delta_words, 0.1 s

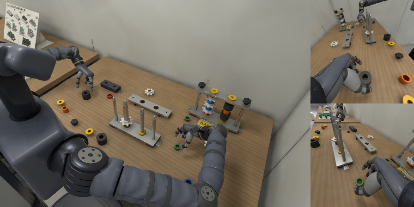R 151 787 577, -47 88 -12, -25 -1 97, 41, tips 15 8 124, 15 85 125, 6 43 74, -10 40 66, -21 39 60. L -394 770 941, -13 87 -47, -97 0 26, 53, tips 14 0 124, 15 -93 125, 6 -44 74, -10 -40 66, -22 -39 59. Camera 849, 3 69 73, 100 -4 0

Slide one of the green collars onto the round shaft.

R down 10 close 7t500509500i500492500m500500500r500501500l500500500 L right 0 close 1t500500500m500500500r500500500l500500499
